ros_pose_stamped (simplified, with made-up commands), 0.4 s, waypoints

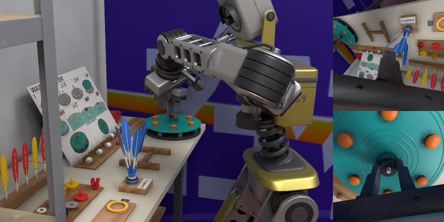R 204 -519 72, 0 0 -100, -64 77 0, 30. L 310 99 291, 6 -57 -82, 77 55 -33, 0. Base. Camera 416 1164 582, -10 -95 -28, -99 11 1
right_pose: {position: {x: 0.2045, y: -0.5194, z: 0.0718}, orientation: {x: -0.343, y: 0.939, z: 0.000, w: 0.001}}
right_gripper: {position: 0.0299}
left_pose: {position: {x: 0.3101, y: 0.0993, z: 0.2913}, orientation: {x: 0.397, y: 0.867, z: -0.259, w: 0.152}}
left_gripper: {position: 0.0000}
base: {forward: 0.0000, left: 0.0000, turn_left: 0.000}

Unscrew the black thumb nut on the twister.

right_pose: {position: {x: 0.2044, y: -0.5192, z: 0.0722}, orientation: {x: -0.648, y: 0.762, z: 0.000, w: 0.001}}
right_gripper: {position: 0.0000}
left_pose: {position: {x: 0.3096, y: 0.0985, z: 0.2914}, orientation: {x: 0.398, y: 0.867, z: -0.257, w: 0.151}}
base: {forward: 0.0000, left: 0.0000, turn_left: 0.001}
